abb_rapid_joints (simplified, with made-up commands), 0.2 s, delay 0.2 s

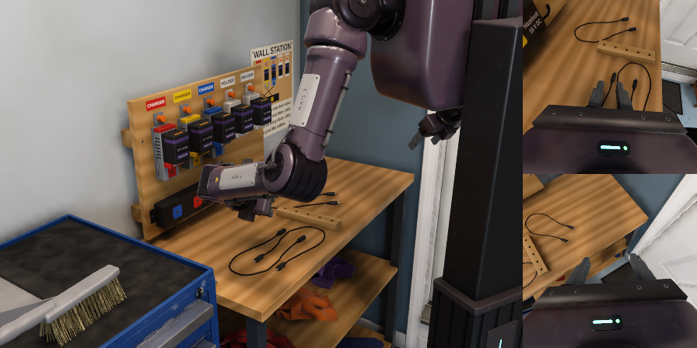R joints -38 0 15 128 -22 -50 13, 388 -277 220, 63 -1 -77, 0 -100 1, 74. L joints -15 25 8 83 -58 -6 0, 416 233 101, 47 -62 -62, -78 -62 3, 22. Torso joints 944. Base. Camera -725 763 719, 84 -39 -37, -43 -90 -3
T_ROB_R: MoveAbsJ [-37.7,-0.2,14.7,128.4,-21.8,-49.6,13.2], v10, fine, tool0;
T_ROB_R: g_MoveTo 73.9;
T_ROB_L: MoveAbsJ [-15.2,25.1,7.7,82.8,-57.8,-5.9,-0.3], v10, fine, tool0;
T_ROB_L: g_MoveTo 22.4;
Set_torso [944.3];
Set_base [0.0,0.0,0.0];

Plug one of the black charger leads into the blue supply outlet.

T_ROB_R: MoveAbsJ [-37.8,-0.2,14.8,128.5,-21.8,-49.5,13.2], v10, fine, tool0;
T_ROB_L: MoveAbsJ [-3.1,28.1,-1.6,66.4,-63.4,0.8,-11.1], v400, fine, tool0;
Set_base [0.1,0.1,0.0];
